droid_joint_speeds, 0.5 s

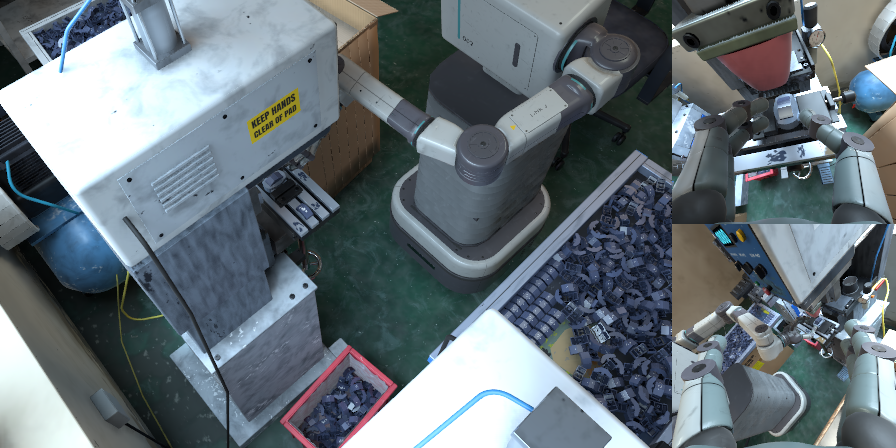R joints 58 80 -10 89 -47 88 -107, 505 -391 1271, 37 81 -47, 69 -57 -44, 126, tips 0 -75 146, 12 74 147, -12 74 147. L joints 92 -3 -87 83 -162 88 -22, 646 -163 929, 88 1 -47, -14 -95 -29, 34, tips 0 26 146, 12 -25 147, -12 -25 147. Torso joints 190. Camera 1105 577 2100, -31 -39 -87, -75 67 -3

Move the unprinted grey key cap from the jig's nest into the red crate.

[-0.01, 0.00, 0.00, 0.00, 0.00, 0.00, 0.00, 0.00, 0.000, 0.000, 0.000, 0.000, 0.000, 0.000, 0.000, 0.000, 0.000, 0.17, -0.07, -0.26, -0.29, 0.20, -0.30, 0.13, 0.73, 0.000, 0.000, 0.000, 0.000, 0.000, 0.000, 0.000, 0.000, 0.000, 0.001]
